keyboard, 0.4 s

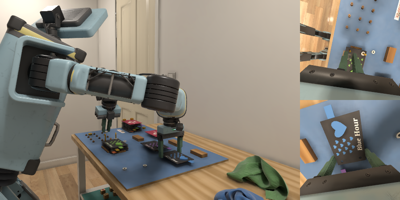R 90 326 884, 0 100 1, -85 0 -52, 87. L -213 259 1015, -17 95 28, 85 0 53, 14. Base. Camera 358, 0 11 99, 100 -1 0

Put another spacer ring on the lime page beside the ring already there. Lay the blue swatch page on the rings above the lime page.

R> x9 L> a6 f7 w10 x14
